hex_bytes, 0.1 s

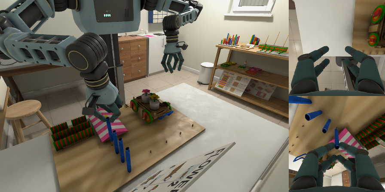R -114 293 379, 5 97 25, -99 1 16, 8, tips 18 -11 131, 19 13 131, -19 6 130, -19 -7 130. L 150 268 738, 10 99 -14, -81 0 -58, 38, tips 19 27 131, 19 -27 131, -19 -27 131, -19 27 131. Base. Camera 429, 0 51 86, 100 0 0

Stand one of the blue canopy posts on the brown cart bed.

76B7857B1800800800FFF800800800800800800800800800800800800800800800800800800A92800800800800800800800800800800800800800800800
